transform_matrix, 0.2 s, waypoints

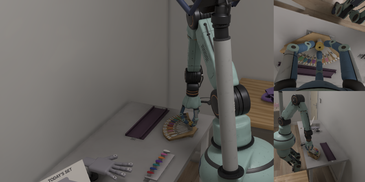R 232 -294 840, 0 1 -100, 24 97 1, 30, tips 0 -23 146, 20 12 147, -20 11 146. Base. Camera -337 1314 1753, 44 -80 -40, -88 -47 -3
matrix: -0.971 0.240 0.001 0.232 0.240 0.971 0.006 -0.294 0.001 0.006 -1.000 0.840; gripper: 0.030; thumb: 0.000 -0.023 0.146; index: 0.020 0.012 0.147; middle: -0.020 0.011 0.146
base: 0.000 0.000 0.000

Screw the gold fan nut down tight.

matrix: -0.992 -0.127 -0.003 0.233 -0.127 0.992 0.006 -0.293 0.002 0.006 -1.000 0.840; gripper: 0.021; thumb: 0.000 -0.019 0.146; index: 0.015 0.009 0.147; middle: -0.016 0.009 0.146
